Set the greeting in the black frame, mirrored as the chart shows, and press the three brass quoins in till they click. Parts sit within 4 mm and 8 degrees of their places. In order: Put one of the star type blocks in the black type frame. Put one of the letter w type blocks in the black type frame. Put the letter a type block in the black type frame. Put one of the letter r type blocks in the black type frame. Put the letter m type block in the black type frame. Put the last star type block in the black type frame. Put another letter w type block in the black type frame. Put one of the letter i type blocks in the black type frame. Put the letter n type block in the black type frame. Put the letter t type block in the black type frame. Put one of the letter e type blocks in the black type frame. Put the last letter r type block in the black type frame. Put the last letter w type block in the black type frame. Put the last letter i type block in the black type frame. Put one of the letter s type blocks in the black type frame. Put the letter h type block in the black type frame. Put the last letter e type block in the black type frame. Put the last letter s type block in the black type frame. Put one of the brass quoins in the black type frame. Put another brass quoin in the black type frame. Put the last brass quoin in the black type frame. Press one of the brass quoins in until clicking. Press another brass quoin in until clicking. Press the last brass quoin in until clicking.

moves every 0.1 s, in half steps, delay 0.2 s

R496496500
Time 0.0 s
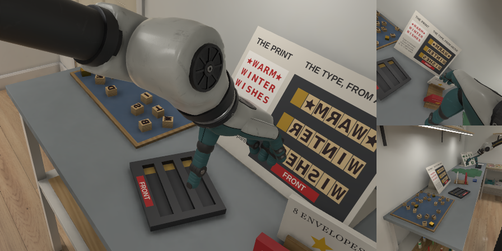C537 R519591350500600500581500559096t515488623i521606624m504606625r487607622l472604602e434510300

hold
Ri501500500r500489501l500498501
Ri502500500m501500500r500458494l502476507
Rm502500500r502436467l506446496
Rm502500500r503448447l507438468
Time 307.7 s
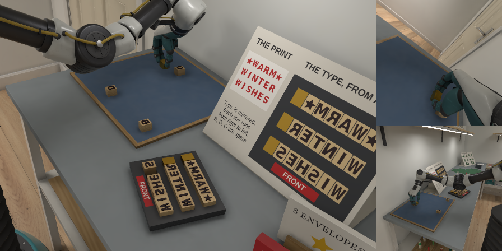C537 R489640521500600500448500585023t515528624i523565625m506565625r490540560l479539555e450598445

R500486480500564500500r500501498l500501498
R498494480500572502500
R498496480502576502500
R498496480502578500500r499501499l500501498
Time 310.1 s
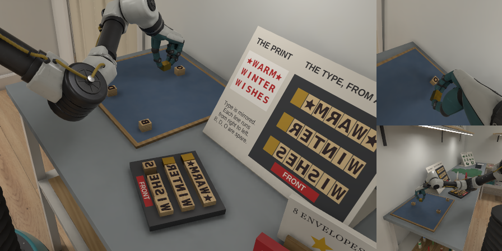C537 R491638512500600500574500568023t515528624i523565625m506565625r490542556l478542551e448609419

R498494496 B483510469
B475516455
B469521442
B465524434
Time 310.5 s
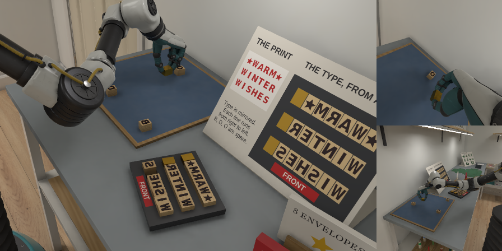C537 R493639498500600500578500563023t515528624i523565625m506565625r490542556l478542551e443608404

B463525430
B464524432
B466522436
B471519444
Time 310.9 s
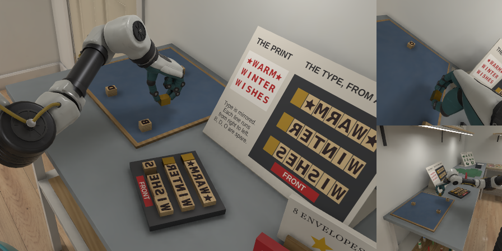C537 R491638453500600500588500547023t515528624i523565625m506565625r490542556l478542551e424609371

B477515456
B485510472
B494504489
hold
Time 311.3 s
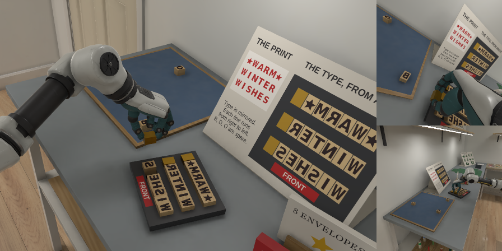C537 R484637419500600501595500533023t515528624i523565625m506565625r490542556l478542551e408608351

hold
hold
hold
hold
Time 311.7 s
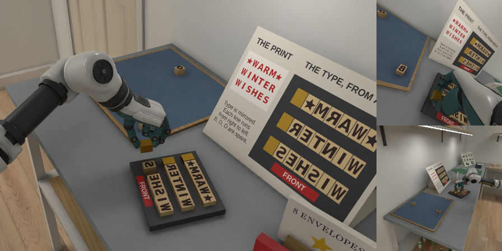C537 R485639418500600500595500532023t515528624i523565625m506565625r490542556l478542551e408608351

hold
hold
hold
hold
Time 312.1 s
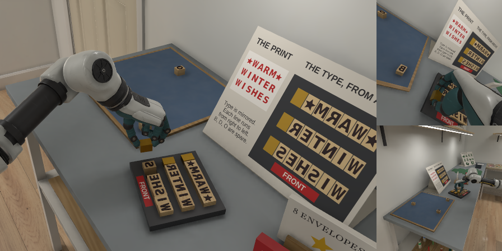C537 R484638418500600500595500532023t515528624i523565625m506565625r490542556l478542551e408609351

hold
R496504500503498484500
R496514500505498469500
R494518501506498475500
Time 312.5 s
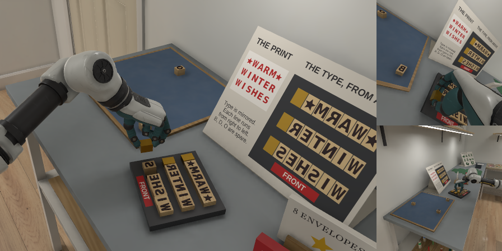C537 R485638418501600501595499532023t515528624i523565625m506565625r490542556l478542551e407609350

R498514500
R500508502
R500504502
hold
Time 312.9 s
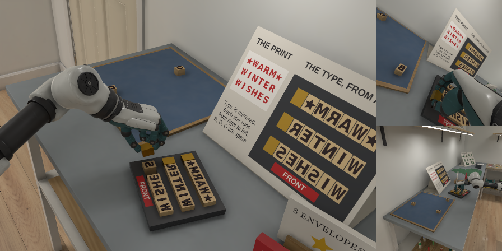C537 R485642418514599503593485533023t515528624i523565625m506565625r490542556l478542551e403612347

hold
hold
R498508498
R498518496
R501516486
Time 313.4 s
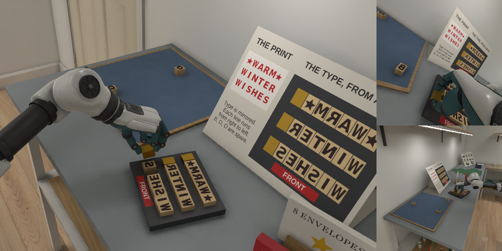C537 R485643418514599504593485533023t515528624i523565625m506565625r490542556l478542551e403612348

R506504477
R508496471
R506496475
R502496482
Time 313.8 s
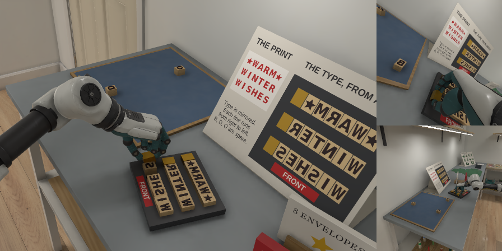C537 R486646415514599503593485533023t515528624i523565625m506565625r490542556l478542551e403610343

R501496490
R500494496
R498496498498500500500
R496496502494500499500
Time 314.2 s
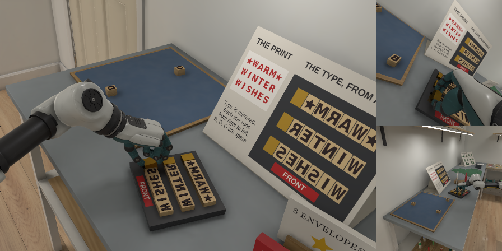C537 R487646412514599504593485533023t516528624i523565625m506565625r490542556l478542551e404606340

R495498508490502497500
R497504506492502497500
R496510502
R494506497
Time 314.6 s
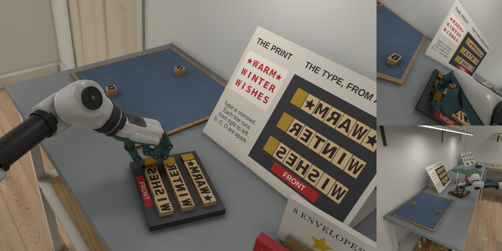C537 R487646412515599499593486533023t516528624i523565625m507565625r490542556l478542551e403611344

R490502497500500502500
R498502498499500516500i500494498m499493497r500501500
R506502501500500528500
R506502503502500524500
